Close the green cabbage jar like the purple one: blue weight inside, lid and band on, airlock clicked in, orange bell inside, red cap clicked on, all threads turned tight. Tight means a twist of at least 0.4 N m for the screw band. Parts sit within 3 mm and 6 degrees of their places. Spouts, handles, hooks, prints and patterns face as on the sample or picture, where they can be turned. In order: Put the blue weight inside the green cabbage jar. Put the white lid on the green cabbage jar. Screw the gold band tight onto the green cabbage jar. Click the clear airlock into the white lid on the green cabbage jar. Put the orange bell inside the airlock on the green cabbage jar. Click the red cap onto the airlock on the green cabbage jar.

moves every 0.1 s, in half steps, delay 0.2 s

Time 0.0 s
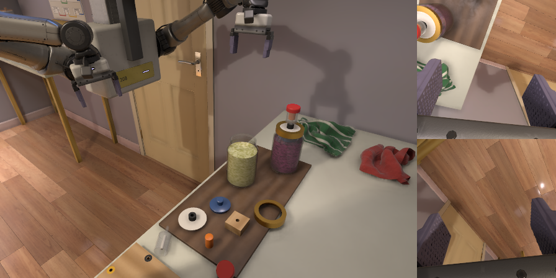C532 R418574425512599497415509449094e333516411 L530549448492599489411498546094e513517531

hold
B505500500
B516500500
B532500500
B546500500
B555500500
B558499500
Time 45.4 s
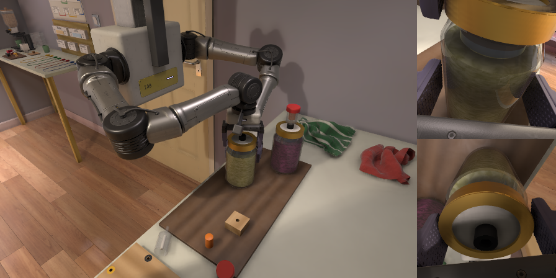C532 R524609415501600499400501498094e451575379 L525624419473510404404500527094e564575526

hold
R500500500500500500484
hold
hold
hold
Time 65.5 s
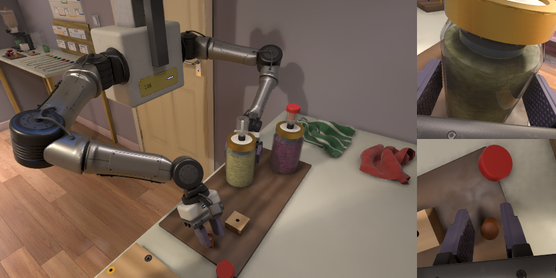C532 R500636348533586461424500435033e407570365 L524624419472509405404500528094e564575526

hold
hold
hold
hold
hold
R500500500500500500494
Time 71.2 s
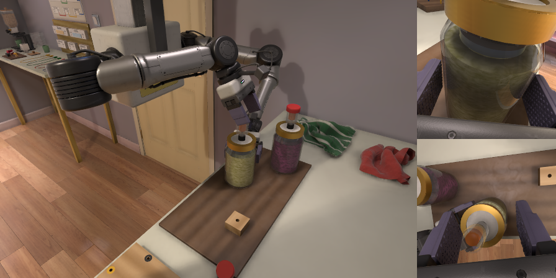C532 R526582398544588480442510419066e432544371 L524624419472509405404500528094e564575526

R484558402514532498500
R481558403514532498500
R478556403513532499500
R477556405513534499500e474530491
R474556405514534498500e473522493
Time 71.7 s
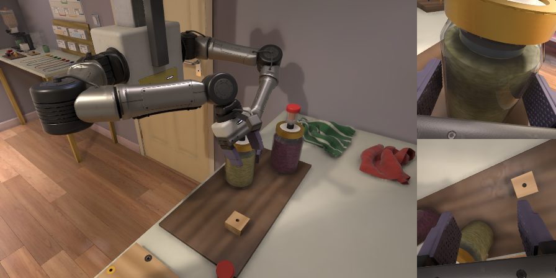C532 R522597372539590479422520441066e423554367 L524624419472509405404500528094e564575526

R471558406514532498500e477526494
R468558406511532498500
R466556410511532498500
R463556410513532499500
R463556410513532499500
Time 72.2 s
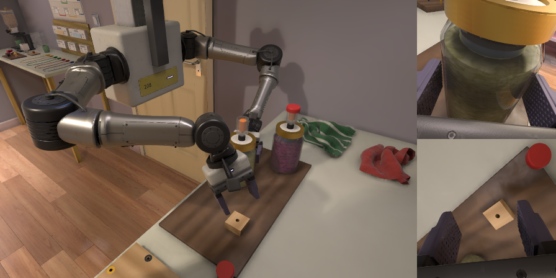C532 R514612348534592479409527469066e417562366 L524624419472509405404500528094e564574526

R463554415513530499500
R463550425511528498500
R472554443508520499500
R481558462504514498500
R490550483
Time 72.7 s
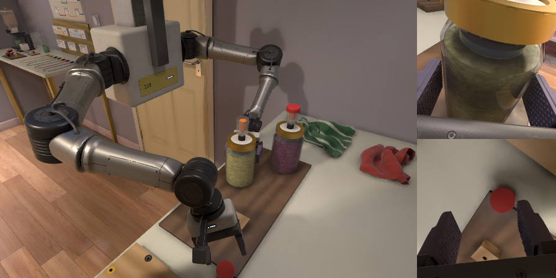C532 R505626327530594481405529496066e416569366 L524624419472509405404500528094e564574526

R496536495500502500500
R500520500
hold
hold
hold
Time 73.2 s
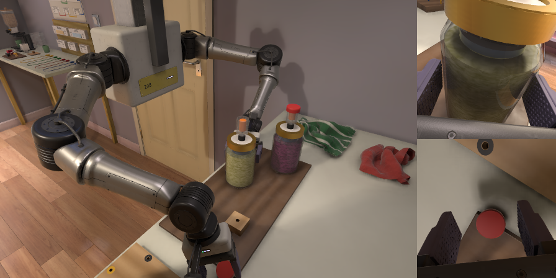C532 R504634325529594481405530499066e417573366 L524624419472509405404500528094e564574526

R502504501503500500487
R503510502505500496500
R505520506508500496500
R507526510511500495500
R511530513
R510530514
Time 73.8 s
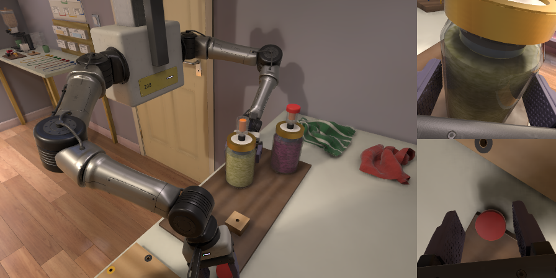C532 R505638326532594486405532501053e418575367 L524624419472509405404500528094e564574526

R508528513e508506503
R506520509e506502502
R505508503
hold
hold
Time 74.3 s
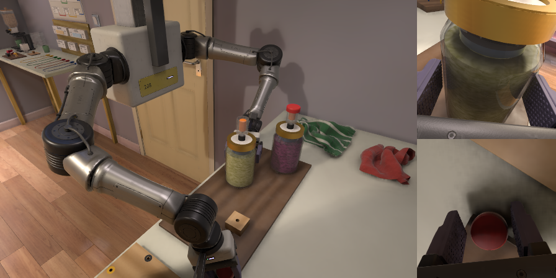C532 R507644329532594487405533501053e420578367 L524624419472509405404500528094e564575526

R500500500501500498483
hold
hold
hold
hold
hold
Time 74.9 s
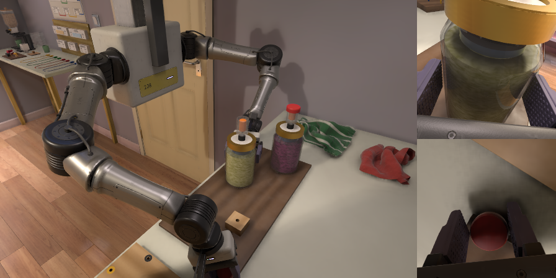C532 R507644329533594488406533501042e420578367 L524624419472509405404500528094e564575526

hold
R500500500500500500493
hold
R500500500500500500504
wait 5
R500486500497496500500
R500468503494490501500
R501438508492482501500
R504418518487474501500
R511408543484470501500
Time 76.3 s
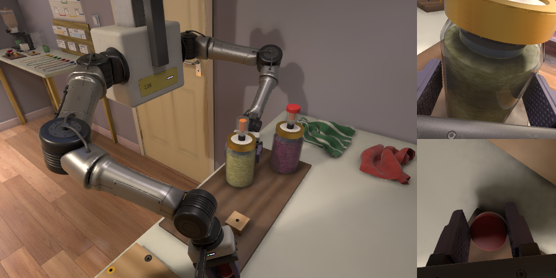C532 R507637330533593487406533493042e418575367 L524624419472509405404500528094e564575526

R517416569483466500500
R522426587483466500500
R523432595484466501500e495462497
R525434596484468501500e507462500
R525436596484468501500
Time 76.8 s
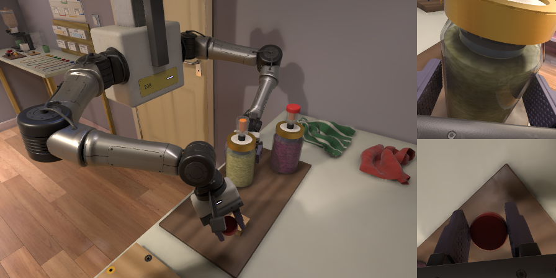C532 R511616348538591483412529462042e413564365 L524624419472509405404500528094e564575526

R525436596484468501500
R525434596484468501500
R525436596484468501500
R524436598484468501500
R523434595484468501500e536456511
